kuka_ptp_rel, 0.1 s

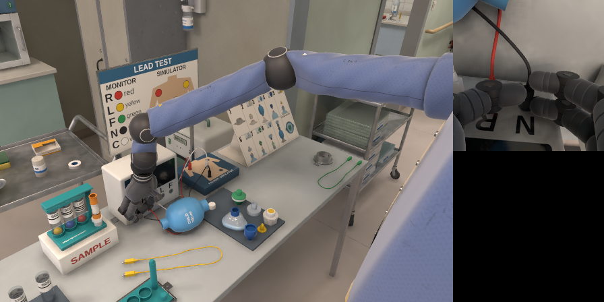R joints 84 3 -110 67 -62 -10 59, 908 127 53, 24 2 -97, -11 99 -1, 3, tips 0 -14 159, 15 10 161, -15 13 162. Torso joints 807. Base. Camera 31 584 862, 61 -61 -50, -69 -72 2

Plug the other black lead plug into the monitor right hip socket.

GRIP(0.0)
SET_thumb({thumb_x 0.0, thumb_y -11.0, thumb_z 5.0})
SET_index({index_x 0.0, index_y 11.0, index_z 3.0})
SET_middle({middle_x 0.0, middle_y 10.0, middle_z 3.0})
